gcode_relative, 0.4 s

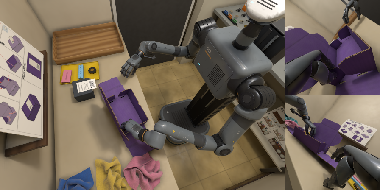R 498 -246 66, 48 33 -81, 67 47 58, 67, tips 17 5 124, 27 88 125, 6 89 124, -16 89 121. L 606 109 54, 41 -18 -89, -45 81 -37, 0, tips 17 -39 122, 24 -52 125, 6 -53 124, -13 -53 121. Base. Camera 617 345 857, -17 -46 -87, -96 29 4

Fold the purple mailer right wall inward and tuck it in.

T1 G91 G1 X20.9 Y-1.8 Z-4.2 A1.2 B-1.1 C7.0 S67.2
